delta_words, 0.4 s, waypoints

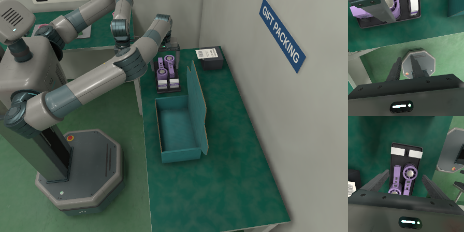R -47 886 997, 0 100 0, -99 0 -14, 117. L -233 882 950, 0 100 0, 11 0 -99, 32. Base. Camera 977, 0 80 60, 100 0 0

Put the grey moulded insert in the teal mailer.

R down 74 near 1 tipaway 0 L right 0 B500500500
